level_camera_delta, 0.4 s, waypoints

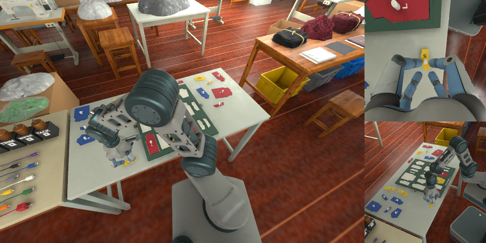R -279 663 269, 0 100 0, -41 0 -91, 30, tips 0 -25 157, 25 0 157, 0 24 157, -24 0 157. Base. Head -4 54. Camera 722, 0 81 59, 100 0 0

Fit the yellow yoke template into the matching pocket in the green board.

R501525501500500500492t500504500i496500500m500495500r504500500
